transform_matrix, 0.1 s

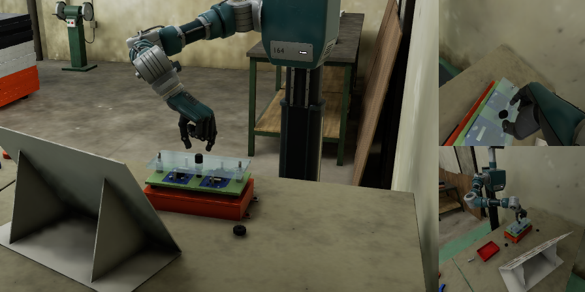R 562 -51 155, 0 0 -100, -19 98 0, 21, tips 15 22 124, 15 72 126, 6 43 74, -10 41 66, -21 39 59. Base. Camera 1604 543 624, -83 -43 -37, -46 89 0
matrix: -0.982 -0.190 0.001 0.562 -0.190 0.982 -0.004 -0.051 0.000 -0.005 -1.000 0.155; gripper: 0.021; thumb: 0.015 0.022 0.124; index: 0.015 0.072 0.126; middle: 0.006 0.043 0.074; ring: -0.010 0.041 0.066; little: -0.021 0.039 0.059
base: 0.000 0.000 0.000

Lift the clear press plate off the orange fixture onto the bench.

matrix: -0.982 -0.190 0.002 0.562 -0.190 0.982 -0.004 -0.051 -0.001 -0.004 -1.000 0.149; gripper: 0.022; thumb: 0.015 0.021 0.124; middle: 0.006 0.044 0.074
